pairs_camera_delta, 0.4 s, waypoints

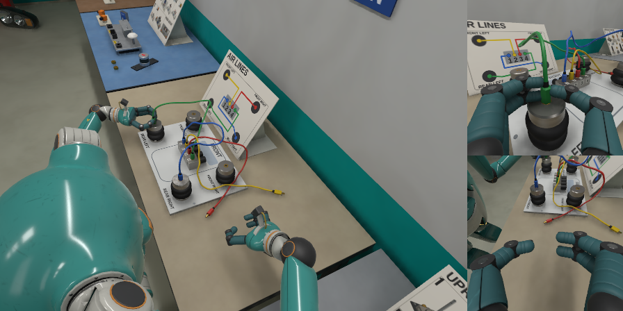R 16 189 838, -51 -8 86, 82 -37 45, 30, tips 0 -24 130, 12 23 130, -12 23 130. L -312 -146 1234, 99 11 -1, -9 76 -64, 6, tips 0 14 128, 12 -9 130, -12 -10 131. Base. Camera 1668, 6 -71 -70

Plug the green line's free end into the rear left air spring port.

R: position x=+0 y=-1 z=+1 grip=-1 thumb thumb_x=+0 thumb_y=+0 thumb_z=+0 index index_x=+0 index_y=+1 index_z=+0 middle middle_x=+0 middle_y=+1 middle_z=+0 | L: position x=+0 y=+2 z=+2 rotation rx=-0.4 ry=-0.1 rz=+0.2 grip=-6 thumb thumb_x=+0 thumb_y=-15 thumb_z=-10 index index_x=+0 index_y=+13 index_z=-8 middle middle_x=+0 middle_y=+15 middle_z=-9 | base forward=+0 left=+0 turn_left=+0.0
